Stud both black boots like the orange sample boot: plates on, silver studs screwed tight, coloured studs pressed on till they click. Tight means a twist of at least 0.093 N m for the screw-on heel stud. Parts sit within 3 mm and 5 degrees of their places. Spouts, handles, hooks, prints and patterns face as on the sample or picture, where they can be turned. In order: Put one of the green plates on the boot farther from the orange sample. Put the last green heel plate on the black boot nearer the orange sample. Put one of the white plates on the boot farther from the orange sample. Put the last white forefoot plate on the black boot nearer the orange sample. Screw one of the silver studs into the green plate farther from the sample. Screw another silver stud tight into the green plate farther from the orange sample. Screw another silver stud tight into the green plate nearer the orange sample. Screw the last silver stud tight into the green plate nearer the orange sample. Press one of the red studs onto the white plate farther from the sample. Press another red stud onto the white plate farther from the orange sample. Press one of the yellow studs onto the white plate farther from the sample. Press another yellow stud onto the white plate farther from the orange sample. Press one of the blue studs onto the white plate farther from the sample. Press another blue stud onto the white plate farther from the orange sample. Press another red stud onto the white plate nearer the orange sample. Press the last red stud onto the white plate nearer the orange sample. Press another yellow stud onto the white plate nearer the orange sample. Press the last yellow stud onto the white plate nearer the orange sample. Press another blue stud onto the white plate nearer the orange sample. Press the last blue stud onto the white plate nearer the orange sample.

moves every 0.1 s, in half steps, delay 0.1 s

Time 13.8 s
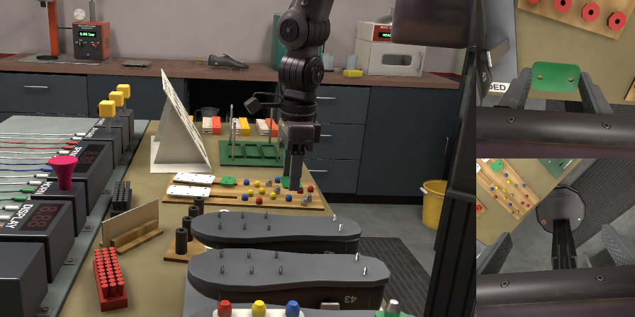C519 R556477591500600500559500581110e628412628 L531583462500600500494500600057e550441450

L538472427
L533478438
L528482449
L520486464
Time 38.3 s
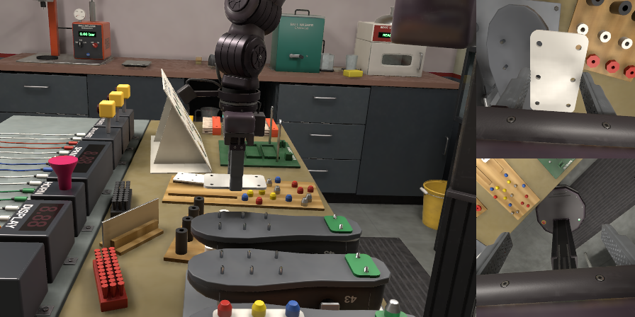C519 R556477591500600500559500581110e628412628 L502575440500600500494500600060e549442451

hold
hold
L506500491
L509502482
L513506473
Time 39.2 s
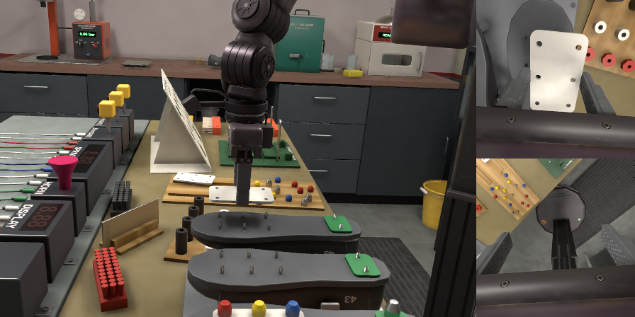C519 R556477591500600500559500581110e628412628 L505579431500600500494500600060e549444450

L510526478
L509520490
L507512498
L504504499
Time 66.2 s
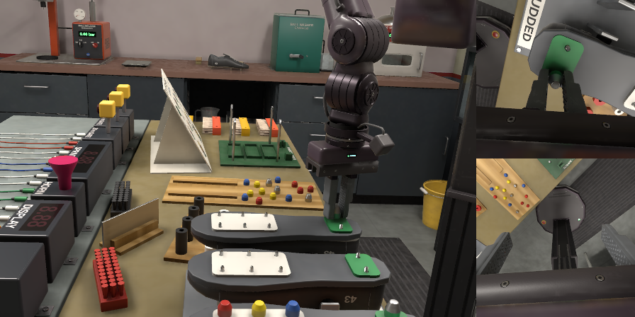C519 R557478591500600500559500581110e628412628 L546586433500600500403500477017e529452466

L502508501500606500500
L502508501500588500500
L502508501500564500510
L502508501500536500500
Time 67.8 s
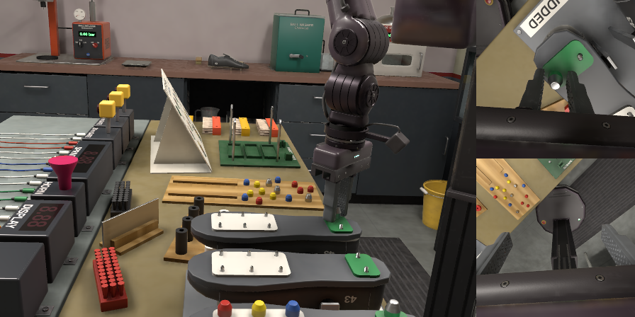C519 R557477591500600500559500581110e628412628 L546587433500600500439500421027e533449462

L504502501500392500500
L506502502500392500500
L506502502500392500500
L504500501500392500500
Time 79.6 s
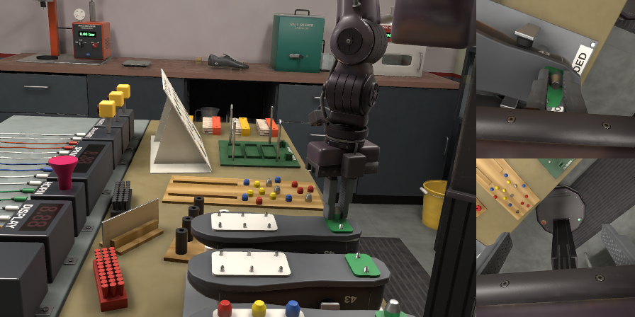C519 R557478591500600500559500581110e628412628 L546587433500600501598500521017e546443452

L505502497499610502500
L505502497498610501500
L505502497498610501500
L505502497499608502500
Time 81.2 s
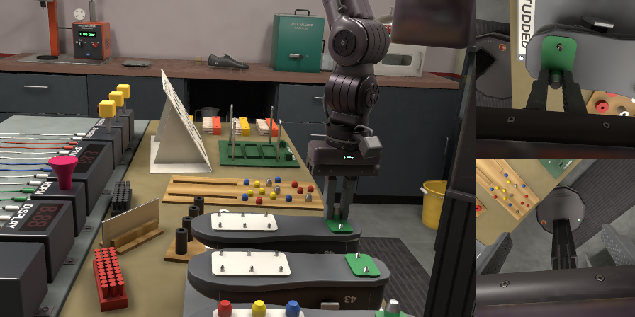C519 R556478591500600500559500581110e628412628 L546587433500600500400500500017e530451465

L504502501500600500500
L506502500500562500500
hold
L506502500500504500500
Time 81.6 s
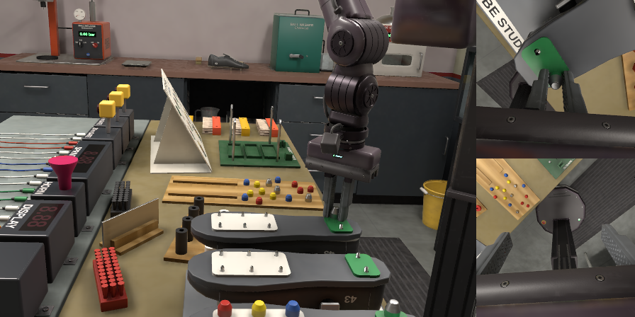C519 R556478591500600500559500581110e628412628 L546587433500600500417500555017e527454467

hold
hold
L506502500500498500511
hold
hold
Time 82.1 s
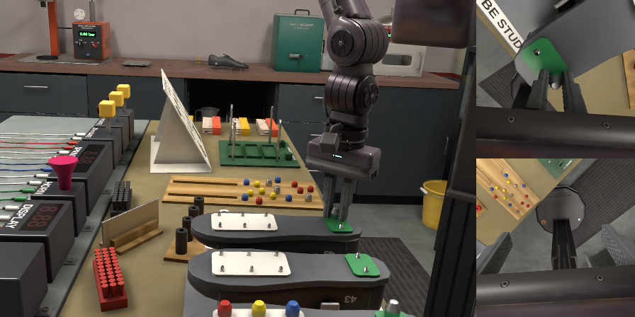C519 R557478591500600500559500581110e628412628 L546587433500600500417500556017e527454467

hold
hold
hold
L503500503499492502500
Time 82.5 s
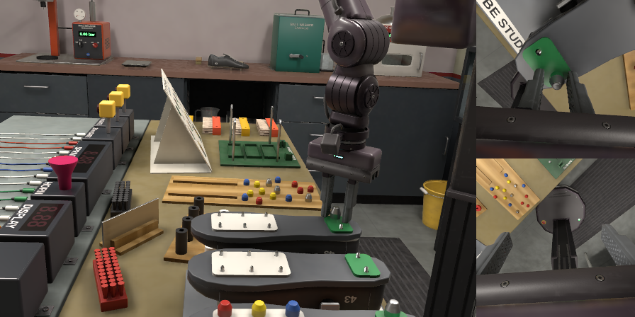C519 R557478591500600500559500581110e628412628 L546587433500600500417500555028e528454467

L503500503499454502500
L504500501500414500500
L504500501502396501500
L504500499500392500500e511490488
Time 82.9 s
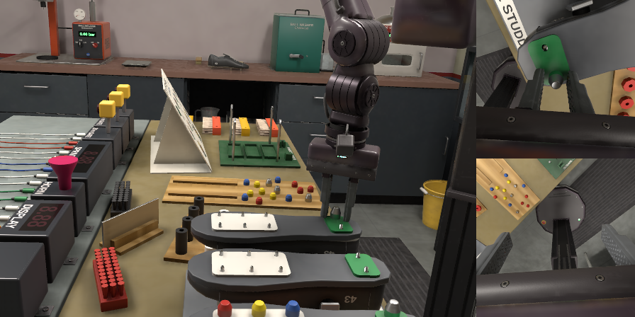C519 R556478591500600500559500581110e628412628 L546587433500600500403500524028e529452466

L504500499500392500500
L502500501500392500500
L504502501500392500500
L504500501500392500500
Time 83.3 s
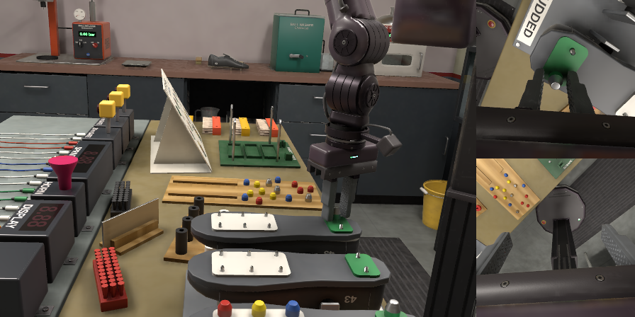C519 R557478591500600500559500581110e628412628 L546587433500600500417500444028e532449463

L504500499500392500500
L504500499500392500500
L506502502500392500500
L506502502500392500500
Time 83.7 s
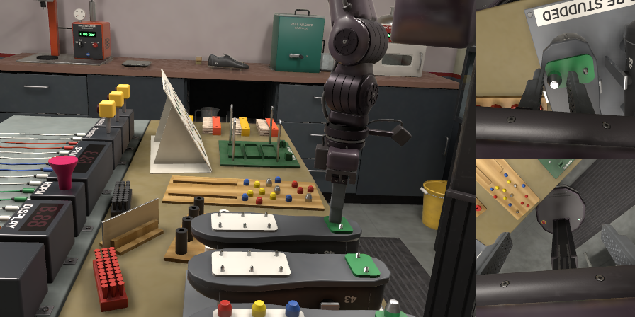C519 R557478591500600500559500581110e628412628 L546587433500600500486500401028e537447459

L504500501500392500500
L504500501500392500500e513498489
L504500499499392502500
L504502501499394502500
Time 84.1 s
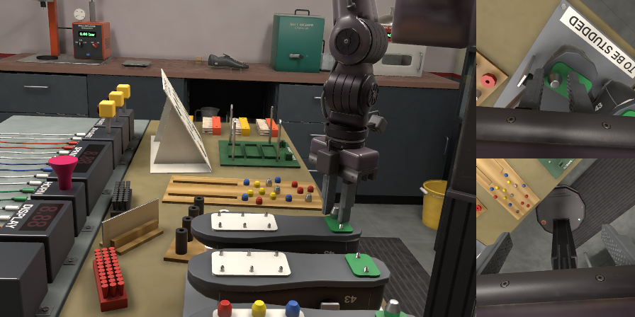C519 R557478591500600500559500581110e628412628 L546587433500600500564500424028e540445456

L504502501500394500500
L506500500500392500500
L504500499500392500500
L504502501502392501500
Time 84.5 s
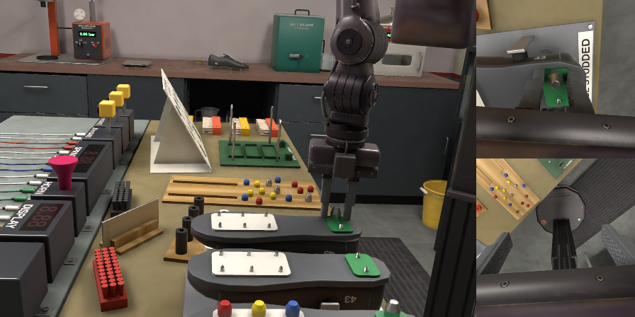C519 R557477591500600500559500581110e628412628 L546587433500600500600500496028e545443453

L504502499500392500500
L506500500500392500500
L504500501500392500500
L504502501500392500500
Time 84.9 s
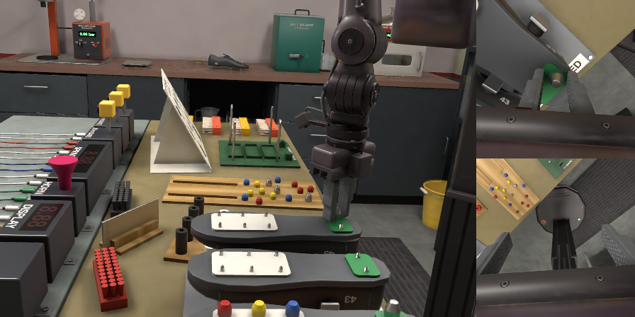C519 R556478591500600500559500581110e628412628 L546587433500600500570500572028e549442450

L504502499500392500500
L504500499502392501500e511508488
L504500499502392501500
L504502501500400500500
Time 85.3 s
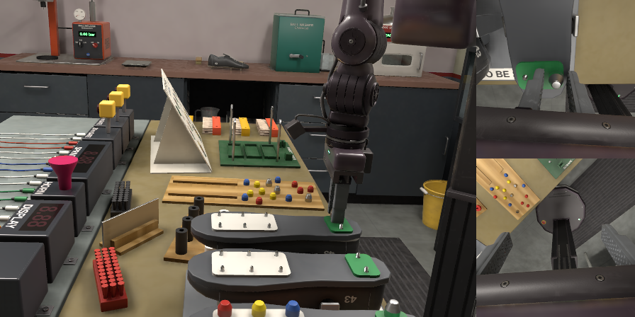C519 R557478591500600500559500581110e628412628 L546587433500600500493500600028e554442448

L504502501500440500500
L504500501500480500500
hold
L504502501500502500473
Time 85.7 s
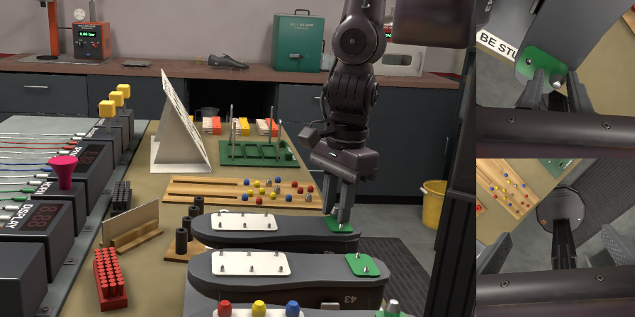C519 R557478591500600500559500581110e628412628 L546587433500600500448500585028e556442446

hold
hold
hold
L506500500500500500500
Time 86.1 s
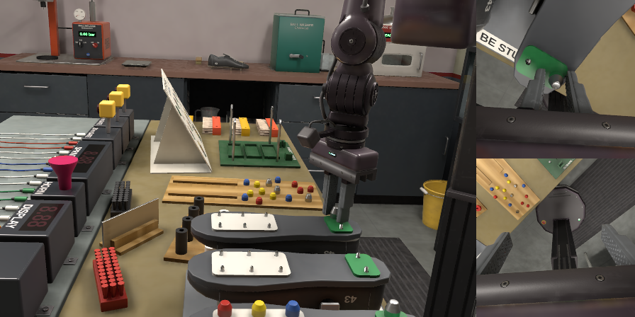C519 R556478591500600500559500581110e628412628 L546587433500600500448500585018e556442446

hold
hold
hold
L506500500500546500500
L506502500500594500500
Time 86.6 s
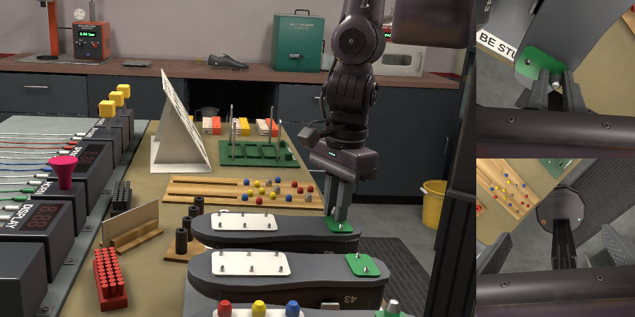C519 R556478591500600500559500581110e628412628 L546587433500600500452500588017e556442446

L506502500500608500500
L506500500500608500500
L506500500500610500500
L507502498500610500500
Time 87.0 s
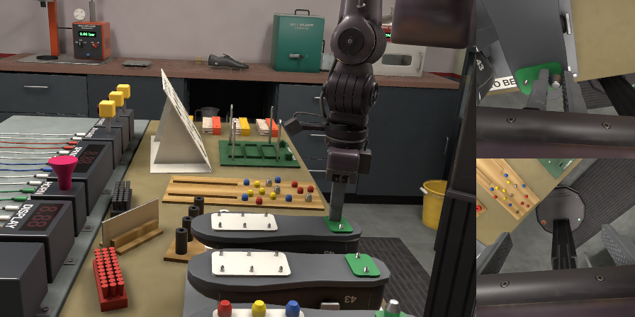C519 R556478591500600500559500581110e628412628 L546587433500600500531500595017e552442449

L507500498500610500500
L507500498500610500500
L507500498500608500500
L505500497498608499500
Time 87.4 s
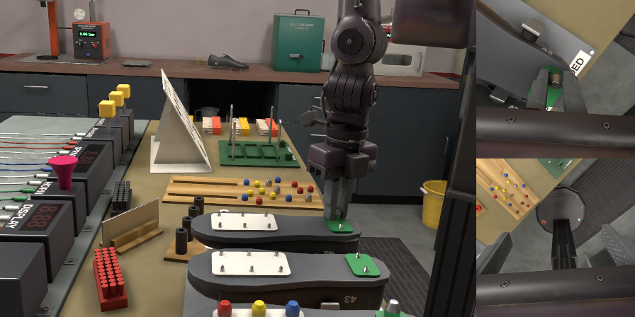C519 R556478591500600500559500581110e628412628 L546587433500600501592500540017e547443451

L505500497498610499500
L505500497499610502500
L505500497499608502500
L505500497499608502500
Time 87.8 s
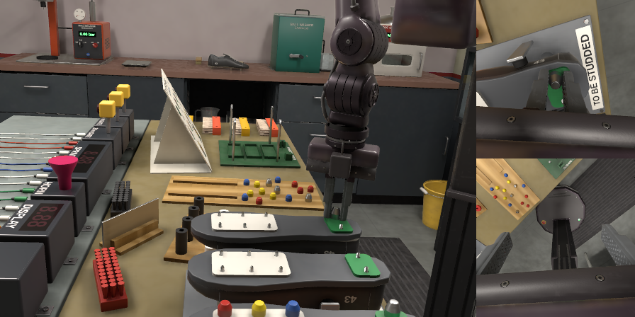C519 R556478591500600500559500581110e628412628 L546587433500600501591500459017e543444454

L505500497499610502500
L505500497499610502500
L502500499499610502500e477514517
L502502499499608502500
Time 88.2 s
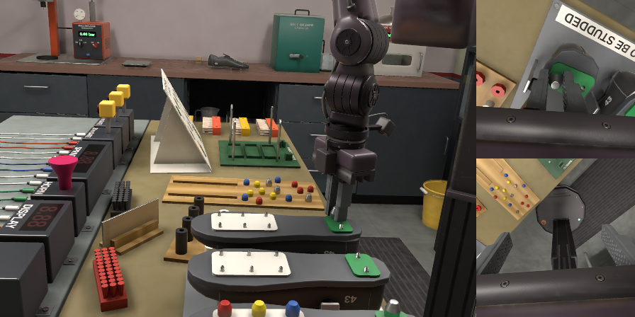C519 R556478591500600500559500581110e628412628 L546587433500600501531501405017e539446457

L502500499499608502500
L502500499499610502500
L504500499499608502500
L504500499498608501500
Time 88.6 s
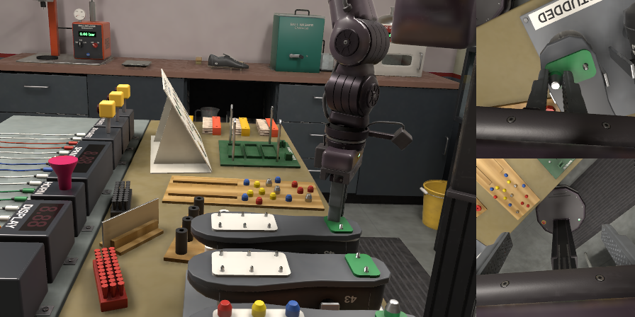C519 R556478591500600500559500581110e628412628 L546587433500600501450501414017e535448460

L504500499498608499500
L504500499500608500500
L504500501500610500500
L504502501500608500500e477514523
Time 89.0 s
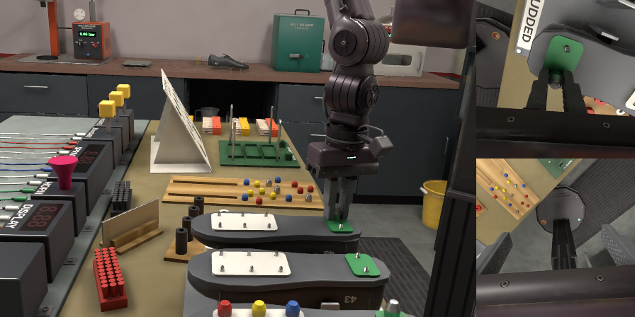C519 R556478591500600500559500581110e628412628 L546587433500600500402500479016e532450463

L504500501500608500500
L504500501500600500500
L506500500500562500500
L506500500500522500500
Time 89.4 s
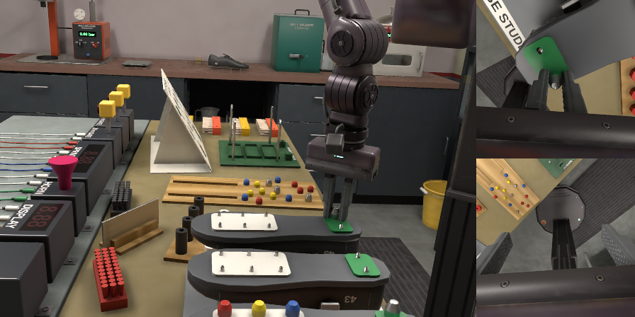C519 R556478591500600500559500581110e628412628 L546587433500600500415500552016e528453467

hold
hold
L506500500500498500511
hold
hold
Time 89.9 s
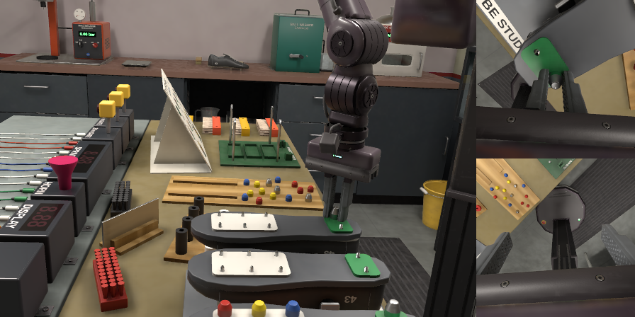C519 R556478591500600500559500581110e628412628 L546587433500600500417500556016e527454468

hold
hold
hold
L501502502499494502500
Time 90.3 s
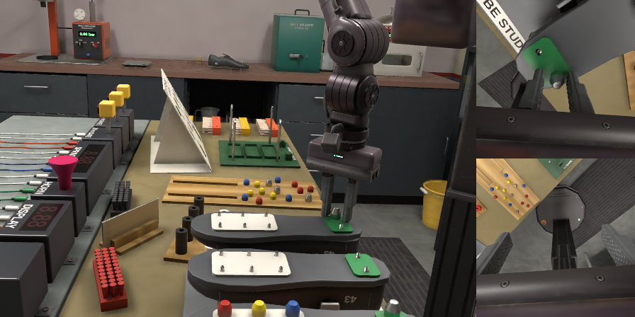C519 R557477591500600500559500581110e628412628 L546587433500600500417500555027e527454468

L501502502499454502500
L504500501502412501500
L504500501502396501500
L504500499500394500500
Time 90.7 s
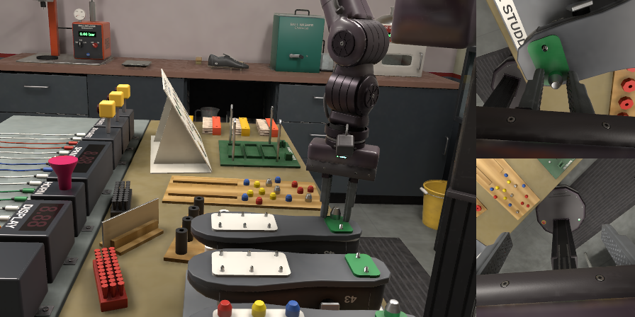C519 R556478591500600500559500581110e628412628 L546587433500600500403500523027e529452466

L506500500500392500500
L504500501500392500500e511492490
L504500501500392500500
L504500501500392500500
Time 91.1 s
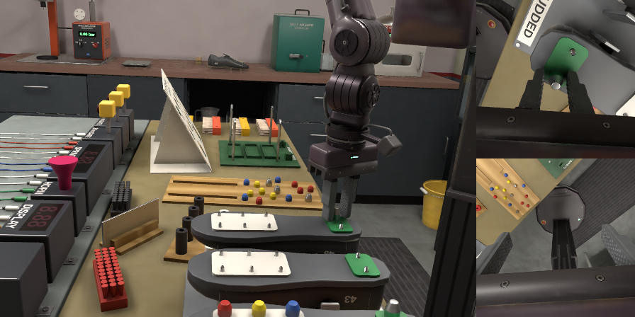C519 R557478591500600500559500581110e628412628 L546587433500600500417500444027e532449463

L504500501500392500500
L504502499500392500500
L506502500500392500500
L506500502500392500500
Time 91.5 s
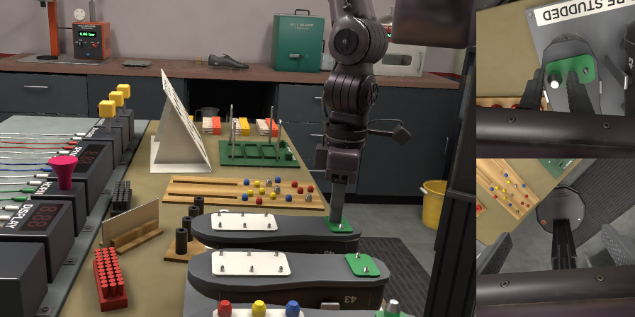C519 R556478591500600500559500581110e628412628 L546587433500600500486500401027e536447459

L504500501500392500500
L504500501500392500500
L504502501500392500500
L504502501500392500500
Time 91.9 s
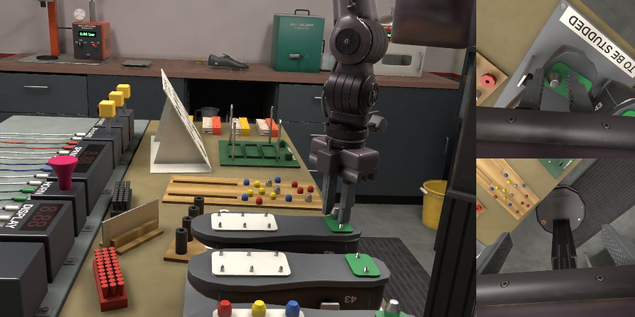C519 R557478591500600500559500581110e628412628 L546587433500600500564500423027e541445456

L504500499500392500500
L504500499500392500500e511502488
L504502501500392500500
L506502502500394500500
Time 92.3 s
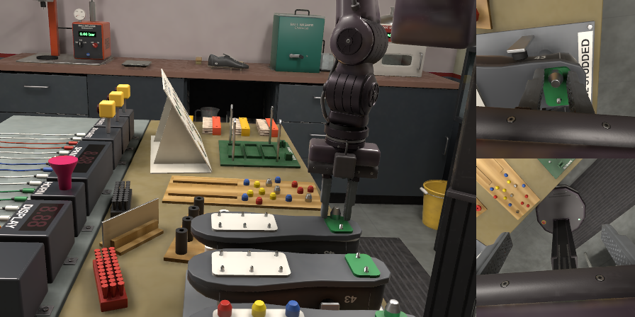C519 R557477591500600500559500581110e628412628 L546587433500600500600500497027e544444453

L504500501500394500500
L504500499500392500500
L506502500500392500500
L504502501500392500500
